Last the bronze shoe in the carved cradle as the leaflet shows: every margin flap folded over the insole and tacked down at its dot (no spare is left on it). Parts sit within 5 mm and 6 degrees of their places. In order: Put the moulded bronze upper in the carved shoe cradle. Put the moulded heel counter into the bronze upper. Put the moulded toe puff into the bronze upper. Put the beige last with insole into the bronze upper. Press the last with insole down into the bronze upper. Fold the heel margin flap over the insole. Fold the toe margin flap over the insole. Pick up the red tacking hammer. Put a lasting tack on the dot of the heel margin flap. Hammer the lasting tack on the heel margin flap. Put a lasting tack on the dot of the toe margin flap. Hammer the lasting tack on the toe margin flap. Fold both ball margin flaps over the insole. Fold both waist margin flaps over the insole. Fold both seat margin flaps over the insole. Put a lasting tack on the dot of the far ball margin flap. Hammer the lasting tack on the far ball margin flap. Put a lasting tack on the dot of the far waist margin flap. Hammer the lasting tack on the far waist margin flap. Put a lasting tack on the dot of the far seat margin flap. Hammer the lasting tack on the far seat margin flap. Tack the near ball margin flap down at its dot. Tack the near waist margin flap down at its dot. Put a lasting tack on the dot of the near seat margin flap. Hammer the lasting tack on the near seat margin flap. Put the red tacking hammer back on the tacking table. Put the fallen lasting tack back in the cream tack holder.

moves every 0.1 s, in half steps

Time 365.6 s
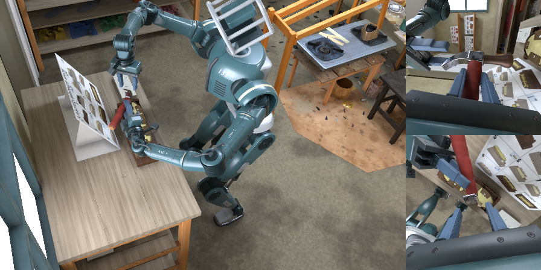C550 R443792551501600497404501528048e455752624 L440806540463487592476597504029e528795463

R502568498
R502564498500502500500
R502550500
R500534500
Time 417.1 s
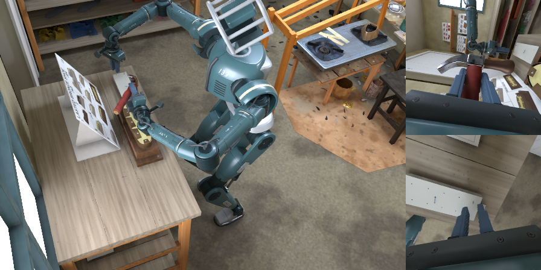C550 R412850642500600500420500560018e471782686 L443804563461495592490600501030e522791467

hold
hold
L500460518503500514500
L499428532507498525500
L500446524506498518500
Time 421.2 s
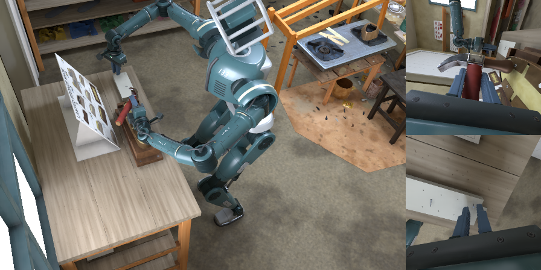C550 R412855642496600499420498560015e472784688 L443825563461499592492600497033e521801470

R500520500 L484344520519500506500
R498514502500500500500 L496322517511502507500
R500504502 L525420493490502499500
L523484484487500495500
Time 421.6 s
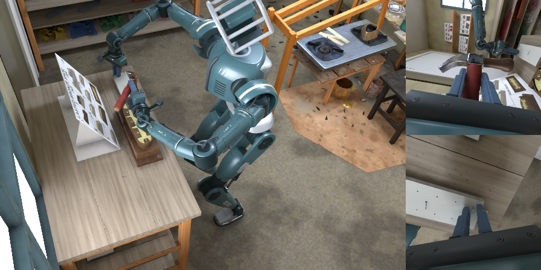C550 R412859642496600498420498560015e472785688 L444801564461495592490599502030e522789468

hold
hold
hold
hold
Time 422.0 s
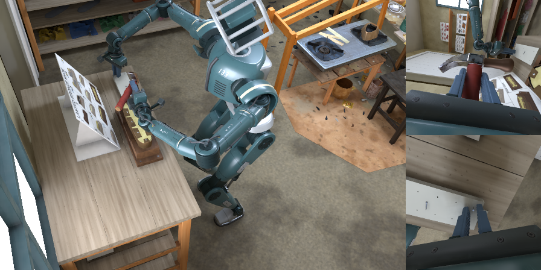C550 R412859642496600498420498560015e472785688 L444801563461497592491600499030e522787467

hold
L481502508511500509500
L465506513517500514500
L475506511513500511500
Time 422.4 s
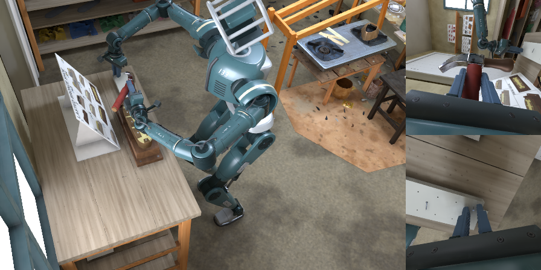C550 R412859642496600498420498560015e472785688 L440802565462488592485599507030e519794470

L496524500502498502500
L522644482479498490500
L537730470464500485500
L507544493496500498500
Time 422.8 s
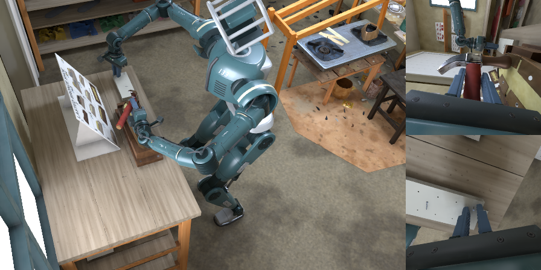C550 R412858642495600498420497560015e472785688 L443826561460498592488599497033e522802470

L480344524519502506500
L496328520
L533428493494502499500
L530494481490500497500
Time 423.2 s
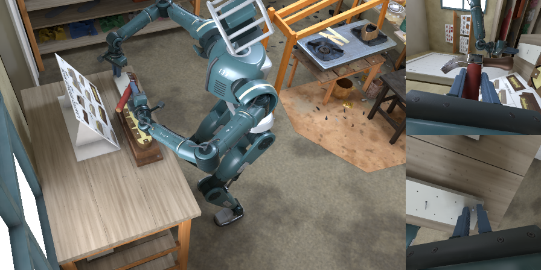C550 R412858642496600498420498560015e472785688 L445803563461493592487599502029e522792467

hold
hold
hold
R500498498500500500485 L506498481
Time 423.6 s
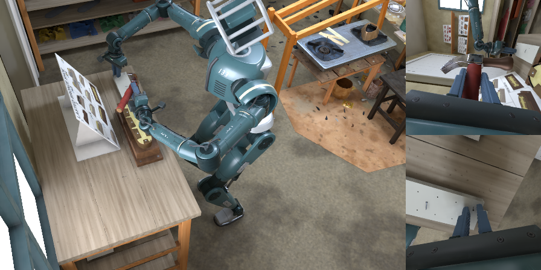C550 R412859642496600498420498560015e472785688 L445803562462494592486599501029e523791466

R500500500 L512498461502500502500
L520500434504500504500
L526500413505500506500
R502494500e500492502 L529502403505500508500
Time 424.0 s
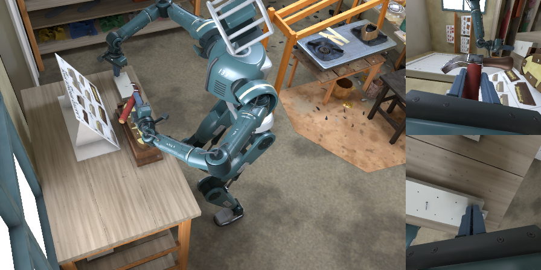C550 R412858642496600498420498560002e472785688 L450803546462491592483599503029e532790460

R502488500 L530500401505500508500
R500480500 L530502399505500508500
R500474498 L530502399503500508500
R505464489 L530500401503500508500
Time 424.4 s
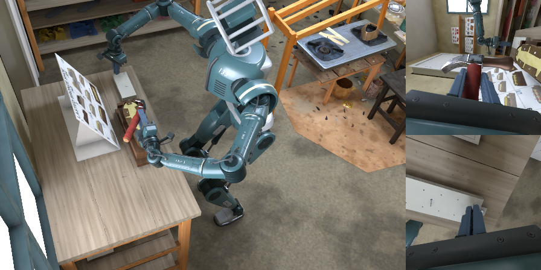C550 R412853642496600498420498560002e472783688 L457804524462487592478597505029e545790454

R512458477 L529500407505500508500
R527458447 L521500428
R540462418502500498500 L513500450502500504500
R546464401502500496500e468480465 L506500477
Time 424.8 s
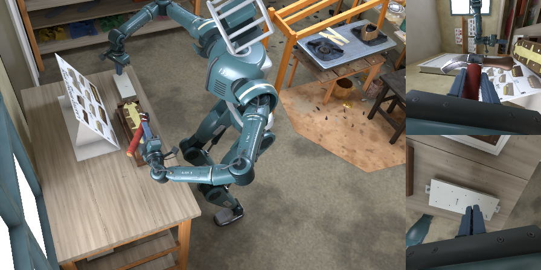C550 R419844628496600499420498560002e470781686 L461804510463484591475597507029e552790452

R550464395502500496500 L501498494
R552466396
R552468396500500496500
R552468392500500496500 L500500500
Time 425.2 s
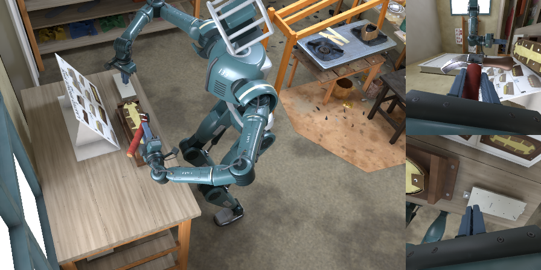C550 R430837604499600500420499560002e462777675 L461804510463484591475597507029e553790452

R552472392e458478422
R552482392e461478413
R551492390500500498500e465484409
R551498390e470488400
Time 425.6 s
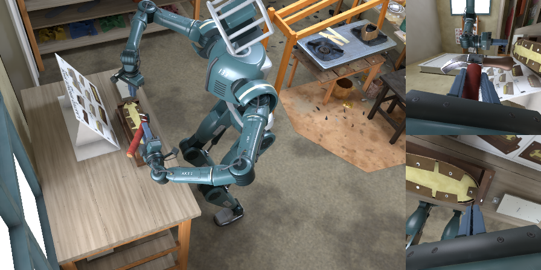C550 R442833580500600500420500560002e453772656 L461804510463484591475597507029e553790452

R551500390
R550500395
R547502405
R534504432
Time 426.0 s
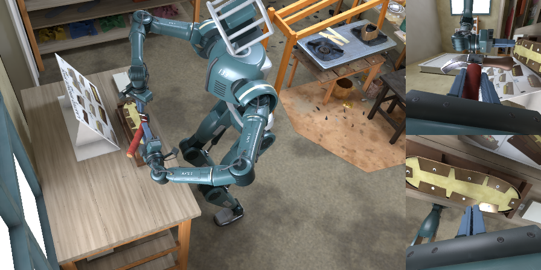C550 R453834557500600500420500560002e449771634 L461804509463484591475597507029e553791452

R518506462
R506504483
hold
hold
R500500502
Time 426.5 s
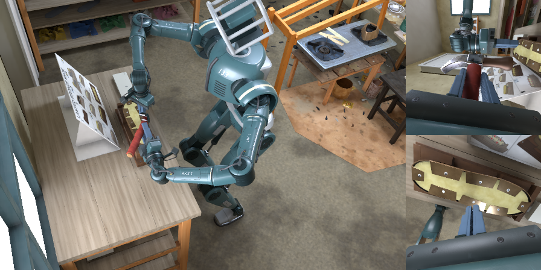C550 R454834554500600500420500560002e449772628 L461804509463484591475597507029e553791452

hold
hold
hold
R500500502
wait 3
R498508500500500502500
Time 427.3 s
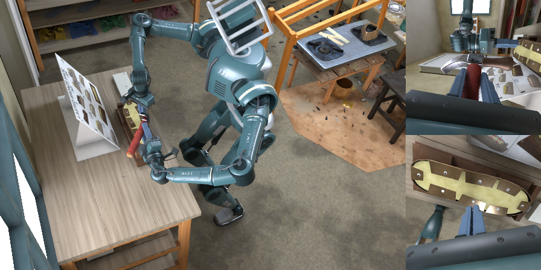C550 R454835554500600500420500560002e449772629 L461804509463484591475597507029e553791452

R498516500
R500520498500500502500
R500516498
R500512500
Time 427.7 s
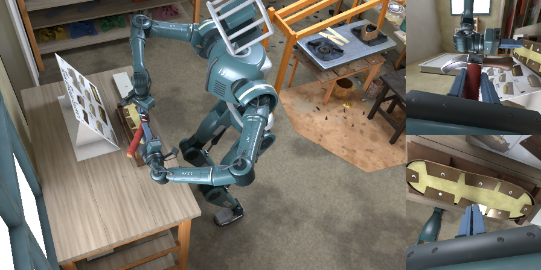C550 R454838554499600500420499560002e449773628 L461804509463484591475597507029e553791452

R500510502
R500508502
R502508502
R502510502
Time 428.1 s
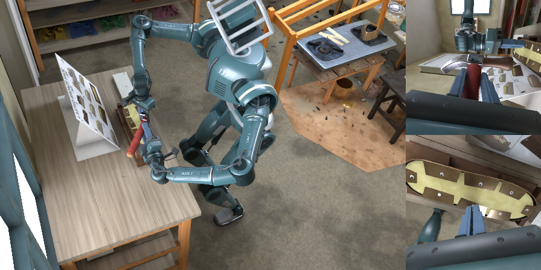C550 R454839554498600500420499560002e449774628 L461804510463484591475597507029e553791452

R502512502
hold
hold
R500508502
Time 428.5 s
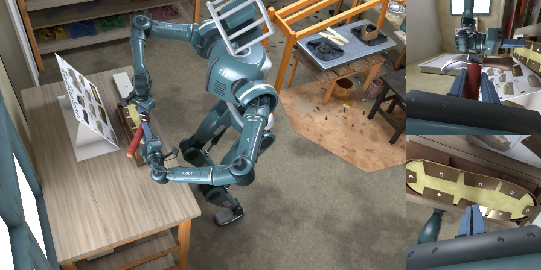C550 R454840554498600500420499560002e449774628 L462804510463484591475597507029e553791452

hold
R500506502
hold
hold
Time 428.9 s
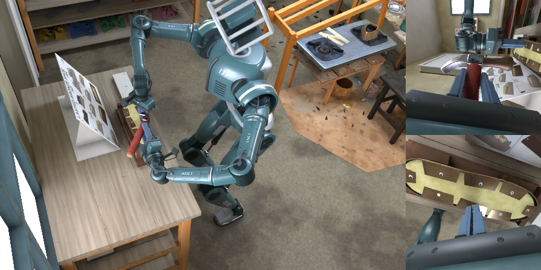C550 R454840554499600500420499560002e449774628 L461804510463484591475597507029e553791452

R500504502500500500516
hold
hold
hold
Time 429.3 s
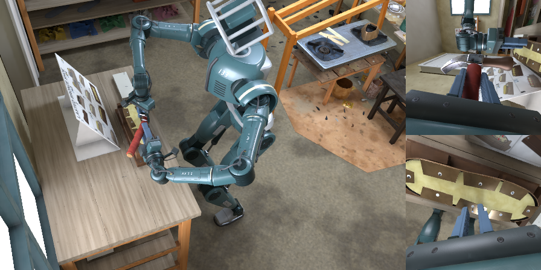C550 R454840554499600500420499560018e449775628 L461804509463484591475597507029e553791452

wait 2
R500496500
R500490500
R500482500
R500472500500500500530
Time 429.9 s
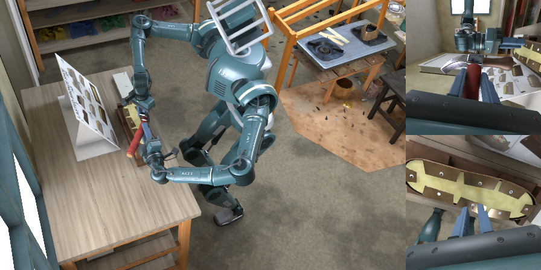C550 R454838554499600500420499560018e449774629 L461804509463484591475597507029e553791452

R500452500500496500500
R500432500500492500500 L498498504
R498414500498486498500 L496500517
R498400502498478498500 L491500535
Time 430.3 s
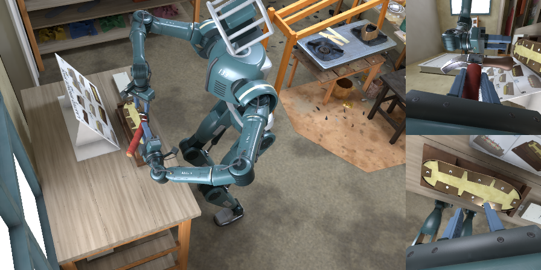C550 R454824554499600499416500555047e450767630 L461804511463484591475597507029e552791452

R498394504498476498500 L486502560500500498500
R498394502498476498500 L480502578498500498500e469496509
R496396502498474498500 L477504589
R498400502500474498500e516454494 L477504589498500498500
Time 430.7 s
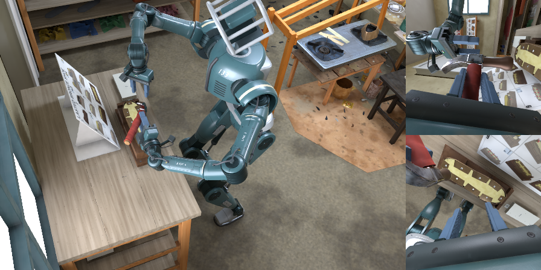C550 R453800555501600497407502537048e452759631 L457805527463485592476597506029e545791454

R500420502500482498500 L479504589
R500444502500488500500 L480502584
R498474502 L484504566500500498500
R500492500500498500500 L488500541
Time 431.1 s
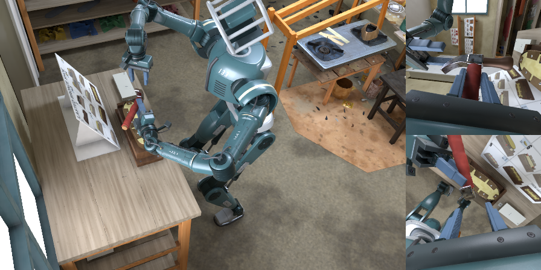C550 R453787556501600497404502527048e455753630 L452806545463487592477597504029e535794459

L494500519500500500500
L499498506
hold
hold
R498516500
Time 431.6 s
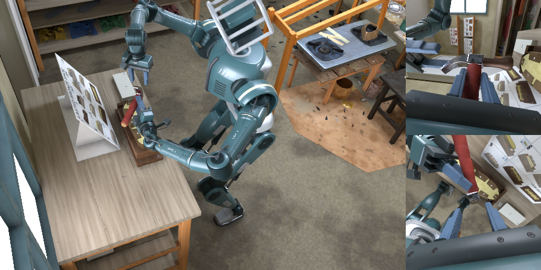C550 R453787556502600497404502527048e455753629 L451806547463487592477597504029e534794460

R498534500
R498554502498500498500 L500500500
R500566504
R500564502500502498500
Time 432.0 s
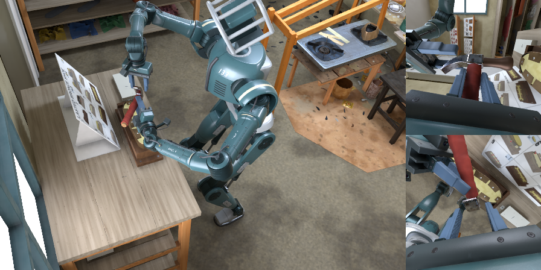C550 R453798556502600496404503527048e452758632 L451806547462487592477597504029e534794460

R500550500
R500534500
R502522500
hold
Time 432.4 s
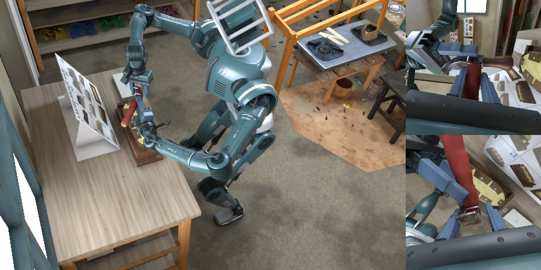C550 R453807556503600497404504528048e451762632 L451806547462487592477597504029e534794460

R500502500
R500500500500500500460
R500500500500500500460
R500500500500500500460
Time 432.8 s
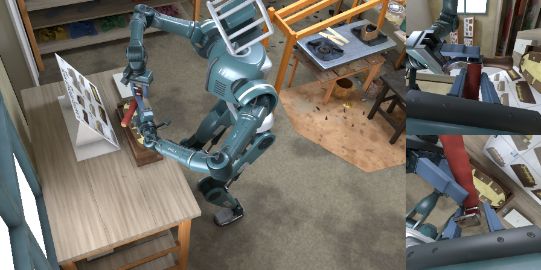C550 R453807556503600497404504528036e451762632 L451806547463487592477597504029e534794460

R500498500500500500464
hold
hold
hold
L500498500500498500500
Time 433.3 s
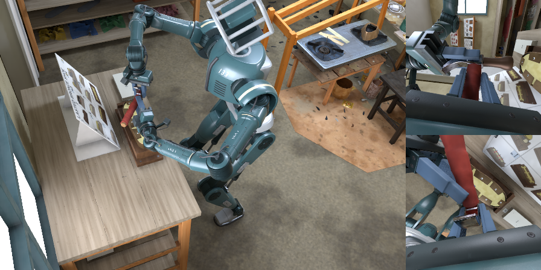C550 R453807556503600497404504527025e451762632 L451806547463487592477597504029e534794460

hold
hold
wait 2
L500500500500500500513
hold
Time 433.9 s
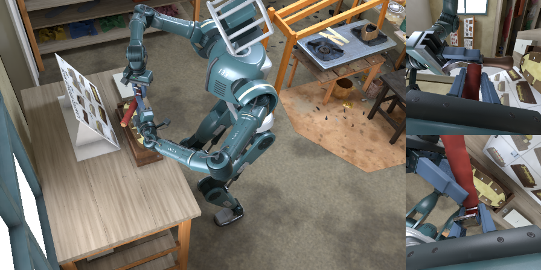C550 R453807556503600497404504528025e451762632 L451806547463487592477597504034e534794460

R500500500
hold
L500502500497496494500
L498502504494492484500
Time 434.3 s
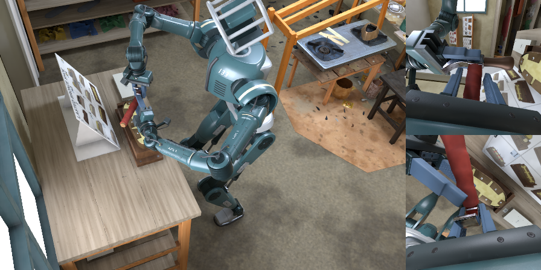C550 R453807556503600497404504528025e451762632 L451806547461490591480598502042e534793459

L499500506494490479500
L497498508494490477500
L497500508494490477500
L497500508494490477500
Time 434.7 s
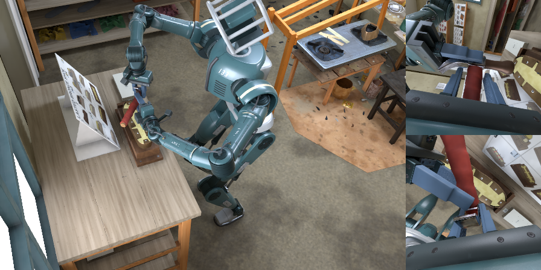C550 R453807556503600497404504528025e451762632 L451806549453502588498600497042e535787458

L498500504494492482500
hold
L500500500500500498500
hold
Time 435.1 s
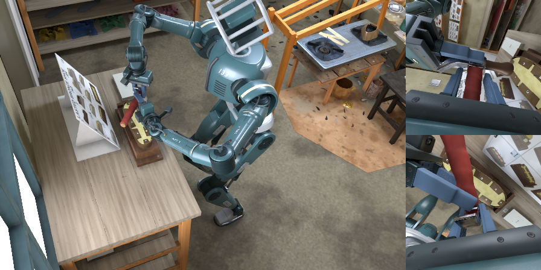C550 R453807556503600497404504528025e451762632 L450806549451506587504600495042e535783458

L500500500500500500460
L500500500500500500460
L500500500500500500461
hold
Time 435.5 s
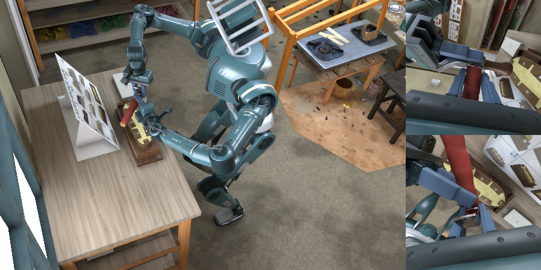C550 R453807556503600496404504528025e451762632 L450806549451506587504600495031e535783458

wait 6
L500496502
hold
hold
hold
R500502500500500500521
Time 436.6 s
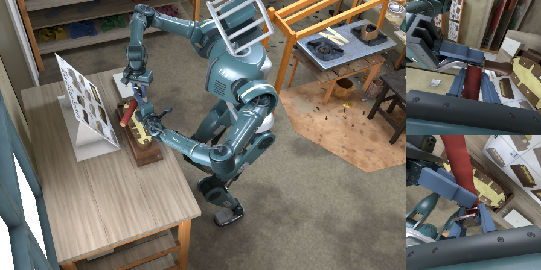C550 R453807556503600496404504528025e451762632 L450806549451506587504600495031e535783458

hold
hold
hold
hold
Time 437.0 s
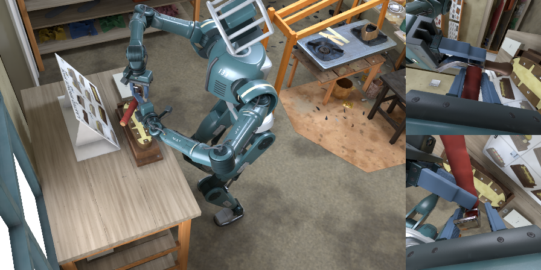C550 R453807556503600496404504528046e451762632 L450806550451506587504600495031e535783458

hold
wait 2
R500490500
R500472500
R498450502500500500474
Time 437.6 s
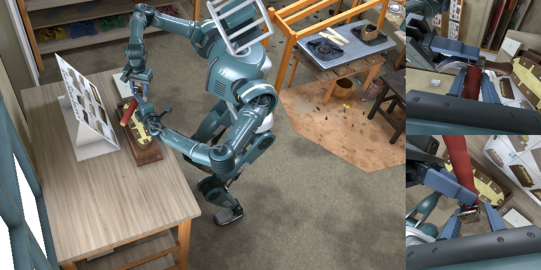C550 R453803556503600496404504528046e451761632 L450806550451506587504600495031e535783458

R498430504
R493426515502508500500
R483440534502520502500
R473464557504534504500
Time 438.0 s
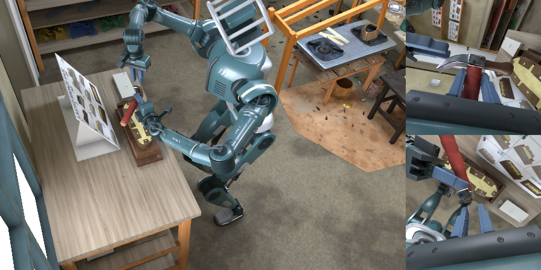C550 R450789561502600497408503538020e454755634 L450806550451506587504600495031e535783458

R467486576504544504500e510490563
R464514586504540502500e510504577
R467540590502524502500
R469560590502512502500
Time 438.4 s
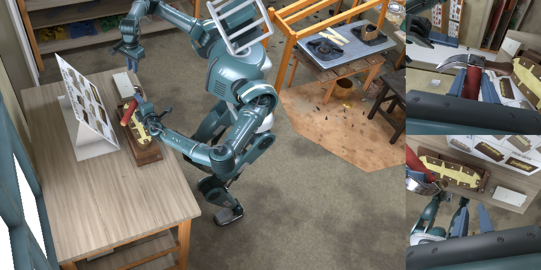C550 R443794581499600499419500559020e456756650 L450806550451506587504600495030e535783458

R471572589502504500500
R472576587
R470576587
R471576589
